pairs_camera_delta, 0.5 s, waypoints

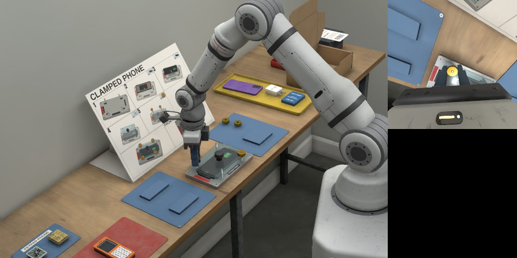R 6 92 1973, 7 84 53, 13 -54 83, 25. Base. Camera 1175, -7 -84 -53

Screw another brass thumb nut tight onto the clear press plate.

position x=+1 y=-1 z=+0 rotation rx=-1.1 ry=-13.2 rz=-8.4 grip=+10 | base forward=+0 left=+0 turn_left=+0.0
